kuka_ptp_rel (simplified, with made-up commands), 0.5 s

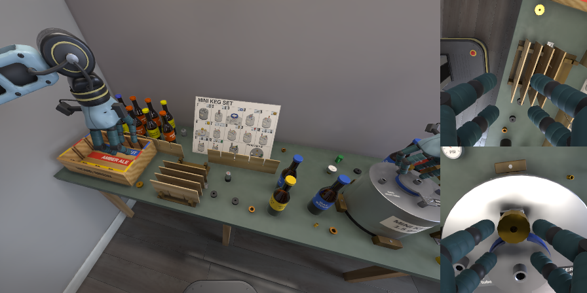R joints 108 74 -112 54 -84 89 -91, 442 -630 955, 0 0 -100, -35 -94 0, 35, tips 19 -25 131, 19 25 131, -19 25 131, -19 -25 131. L joints 122 60 -104 107 -71 99 46, 438 262 1072, 0 0 -100, 100 0 0, 30, tips 18 23 131, 19 -23 131, -19 -23 131, -19 23 131. Torso joints 667. Base. Head 0 45. Camera 135 -1 1369, 70 0 -71, 0 -100 0

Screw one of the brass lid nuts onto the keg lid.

R: PTP_REL {A1 -1.60, A2 -4.73, A3 -2.02, A4 -10.31, A5 3.88, A6 -1.13, A7 -62.03}
R: GRIP(34.2)
L: PTP_REL {A1 -0.01, A2 0.03, A3 -0.01, A4 0.07, A5 -0.02, A6 -0.03, A7 0.04}
L: GRIP(31.0)
